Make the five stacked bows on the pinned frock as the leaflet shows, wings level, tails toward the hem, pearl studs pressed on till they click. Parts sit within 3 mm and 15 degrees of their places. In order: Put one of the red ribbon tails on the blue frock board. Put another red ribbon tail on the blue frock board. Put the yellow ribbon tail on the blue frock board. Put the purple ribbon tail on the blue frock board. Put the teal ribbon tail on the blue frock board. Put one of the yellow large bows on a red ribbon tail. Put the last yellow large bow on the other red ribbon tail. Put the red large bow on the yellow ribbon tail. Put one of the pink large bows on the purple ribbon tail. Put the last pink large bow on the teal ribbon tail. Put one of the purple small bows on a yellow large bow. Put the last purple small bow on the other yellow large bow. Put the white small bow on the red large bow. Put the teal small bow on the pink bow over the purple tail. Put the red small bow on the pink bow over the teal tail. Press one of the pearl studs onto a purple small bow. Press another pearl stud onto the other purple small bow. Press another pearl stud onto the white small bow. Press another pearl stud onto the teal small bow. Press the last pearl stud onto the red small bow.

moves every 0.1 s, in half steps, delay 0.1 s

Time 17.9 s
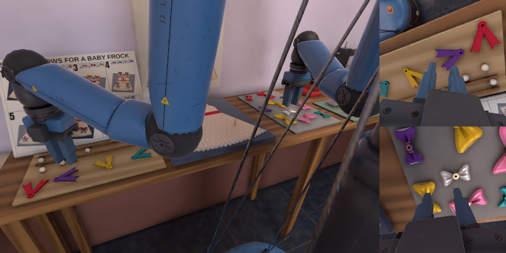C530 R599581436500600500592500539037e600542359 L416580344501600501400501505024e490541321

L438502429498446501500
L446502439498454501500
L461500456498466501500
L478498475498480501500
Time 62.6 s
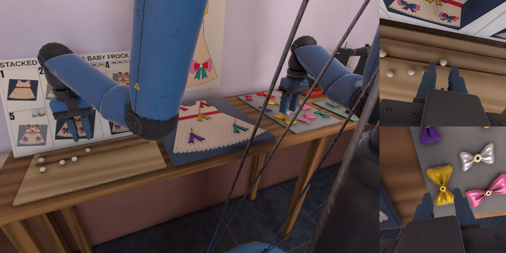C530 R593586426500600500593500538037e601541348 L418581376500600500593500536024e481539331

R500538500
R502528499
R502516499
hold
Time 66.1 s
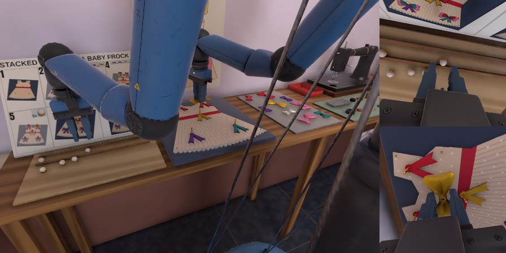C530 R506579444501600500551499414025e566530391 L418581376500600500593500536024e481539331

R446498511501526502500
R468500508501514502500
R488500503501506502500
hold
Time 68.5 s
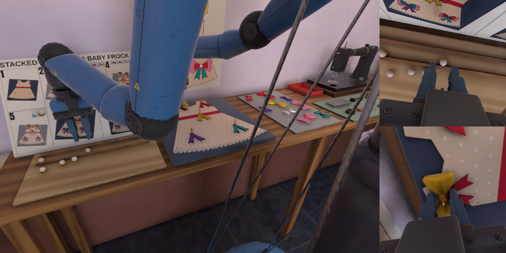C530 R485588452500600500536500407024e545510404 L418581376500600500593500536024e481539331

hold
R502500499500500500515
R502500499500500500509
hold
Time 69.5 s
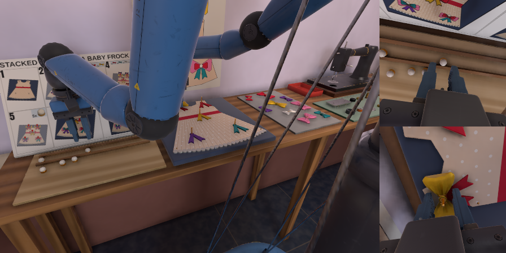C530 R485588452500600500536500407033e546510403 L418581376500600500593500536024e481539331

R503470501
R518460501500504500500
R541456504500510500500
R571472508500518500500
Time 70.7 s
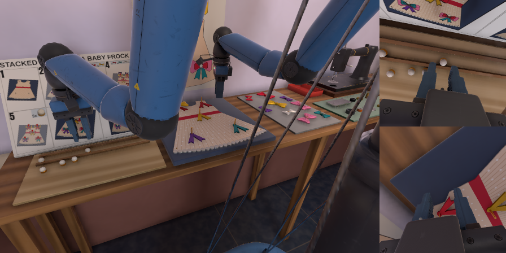C530 R533579457499600500496500400037e576533392 L417581376500600500593500536024e481539331

R608500511499526498503
R606500512499526498500
R606502512500528500500
R606504512500526500500
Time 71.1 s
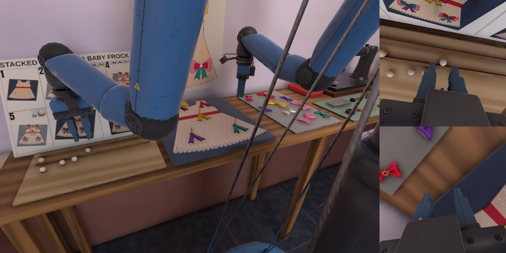C530 R557579459499600500475499403037e587536388 L418581376500600500593500536024e481539331

R606504512501526497503
R606504512501526497496
R605504510499526498500
R599506511499524498500
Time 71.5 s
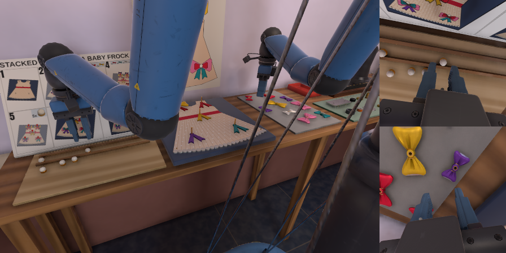C530 R583580462500600500453499412036e596538385 L418581376500600500593500536024e481539331

R588504511500522500500
R562502507500516500500
R537502505501508497500
R519500503501504497500
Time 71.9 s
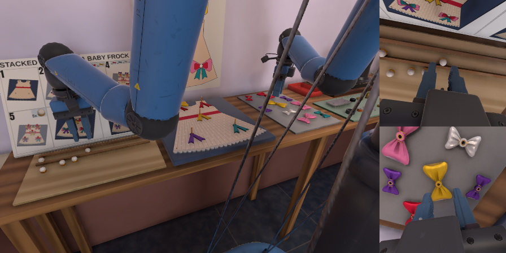C530 R597581464499600500443499418036e599538385 L418581376500600500593500536024e481539331

hold
hold
hold
R498512501
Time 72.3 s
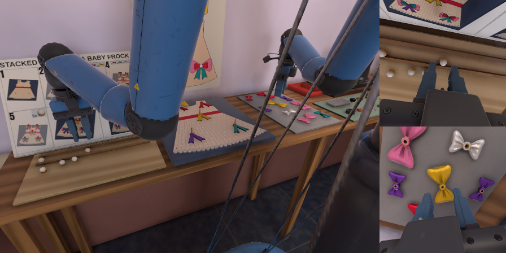C530 R598581464500600500442500418036e599538385 L417581376500600500593500536024e481539331

R498526501
R500538500
R498546501
R498540501
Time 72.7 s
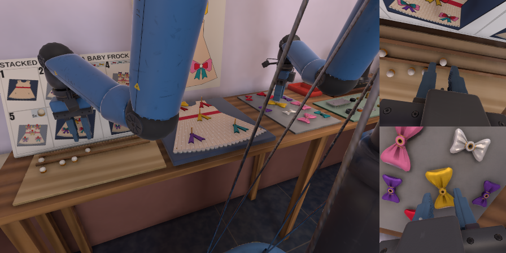C530 R598588464500600500442500418036e599538385 L418581376500600500593500536024e481539331

R500530500
hold
R501504497
R500500500
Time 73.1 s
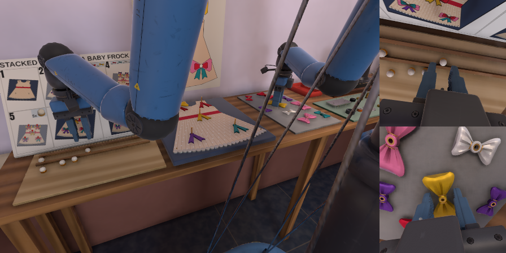C530 R598593464500600500442500418036e599538384 L418581376500600500593500536024e481539331

R500500500500500500464
hold
hold
hold
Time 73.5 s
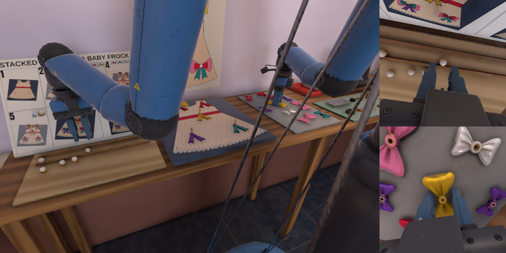C530 R598593464500600500442500418026e599538384 L418581376500600500593500536024e481539331

hold
hold
hold
R500498500
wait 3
R500488500
R500474500
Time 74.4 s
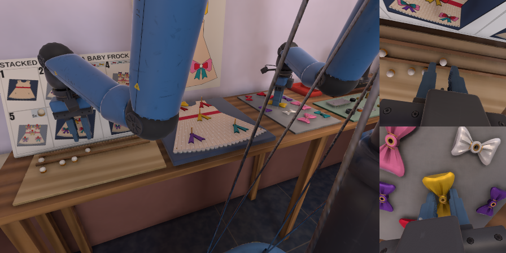C530 R598593464500600500442500418024e599538384 L418581376500600500593500536024e481539331

R496454500
R487440499500496500500
R459452501500484500500
R429472503500472500500
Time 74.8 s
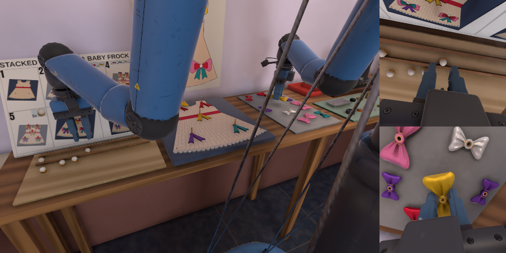C530 R597584464500600500443500418024e599538385 L418581376500600500593500536024e481539331

R411488502500466500500
R404496501498464501500
R402498502498464501500
R402498502501464502500
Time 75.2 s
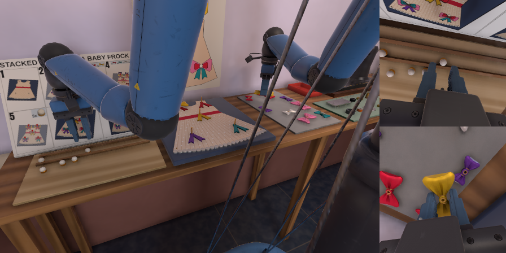C530 R579580464501600500465500406024e594537388 L418581376500600500593500536024e481539331

R402498502501464502500
R403498504500464500500
R402498502500464500500
R402498502501464502500
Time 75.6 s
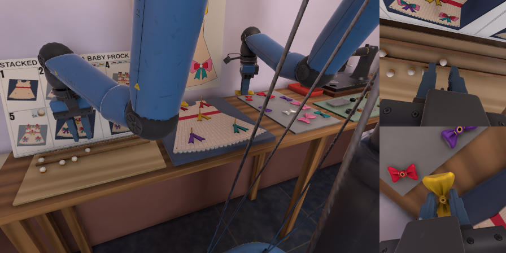C530 R554580465501600500496500400024e584534394 L418581376500600500593500536024e481539331

R404498501499464503500
R404498501499466503500
R413496501501468502500
R426496502500472500500
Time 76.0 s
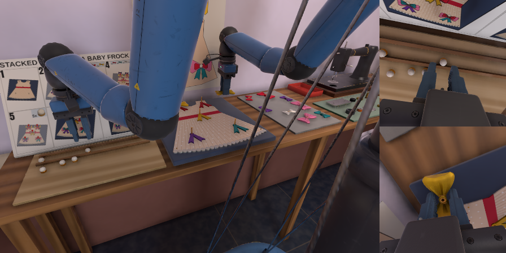C530 R535580466500600500520500402024e576530398 L418581376500600500593500536024e481539331

R448498501500480500500
R470498500501488502500
R487500499
hold
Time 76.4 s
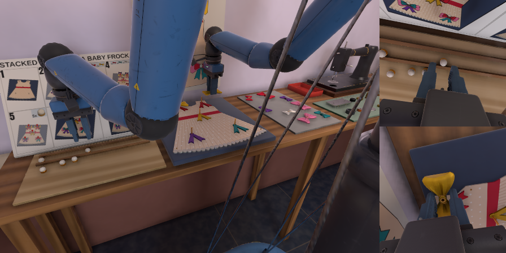C530 R522579466500600500536500407024e569526402 L417581376500600500593500536024e481539331

R500498500
hold
hold
hold
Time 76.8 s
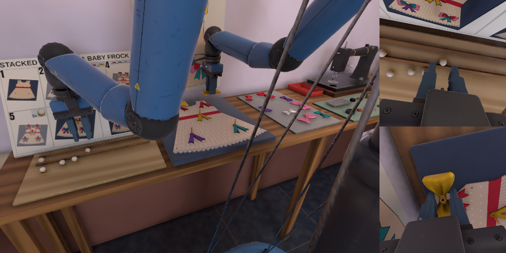C530 R522579466500600500536500407024e569526402 L418581376500600500593500536024e481539331

R492502497
R483502492
R468504488
R458506484
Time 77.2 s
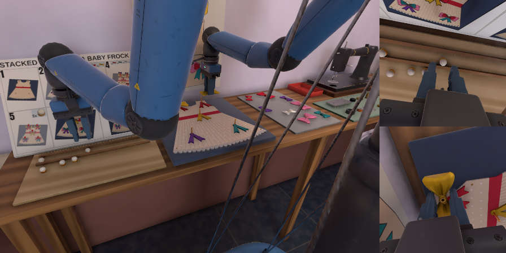C530 R518580464500600500536500407024e567525402 L418581376500600500593500536024e481539331

R460504485
R468504488
R484506494
R497508497
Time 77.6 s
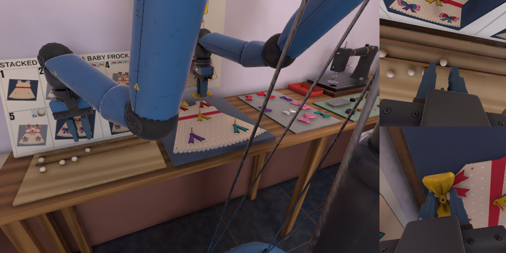C530 R511581462500600500536500407024e564523402 L417581376500600500593500536024e481539331

R500508500
R502508499
R500510500
R500516500
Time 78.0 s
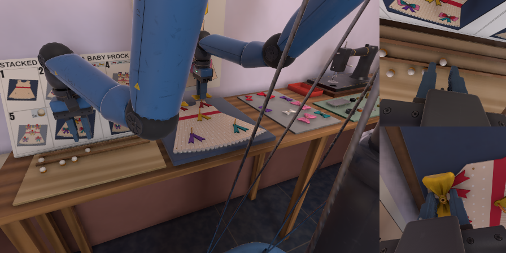C530 R511583462500600500536500407024e564523402 L418581376500600500593500536024e481539331

R500520500
R500522500
R500516500
R500510500
